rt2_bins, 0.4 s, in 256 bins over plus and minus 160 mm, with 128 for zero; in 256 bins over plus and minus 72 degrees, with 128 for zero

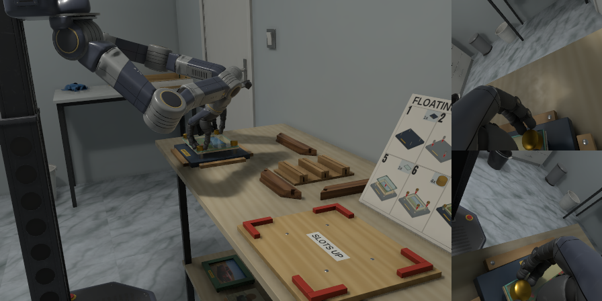R 429 -95 63, 0 0 -100, -59 81 0, 23, tips 15 28 124, 24 66 125, 6 66 124, -10 42 56, -22 42 51. L 552 86 65, 0 0 -100, 32 -95 0, 25, tips 15 -27 124, 23 -68 125, 6 -68 125, -10 -42 58, -22 -41 52. Base. Camera 46 -1469 463, 31 91 -28, 94 -34 -5

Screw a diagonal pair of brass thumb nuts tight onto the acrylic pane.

0 128 128 127 128 128 121 240 128 129 128 127 126 128 128 125 128 128 126 136 128 126 134 128 128 127 128 128 121 211 128 125 128 128 132 128 128 131 127 128 129 134 128 130 134 128 128 128
